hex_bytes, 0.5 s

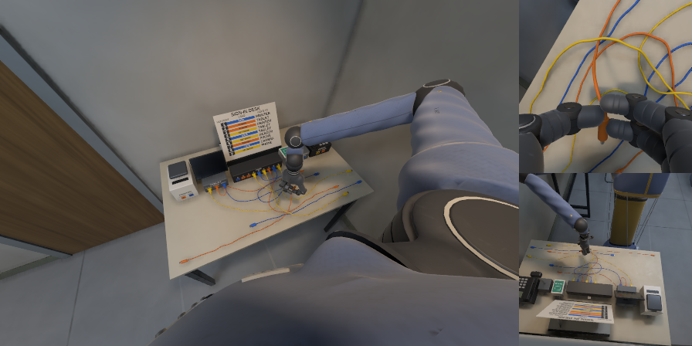R 176 814 500, 11 99 -1, -84 10 54, 0, tips 0 -13 159, 15 3 159, -15 11 160. Base. Camera 938, 0 79 61, 100 0 0

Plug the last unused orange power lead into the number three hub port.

8BBD0D76A88076939DFFF8007BD83480082D82880082F824800800800
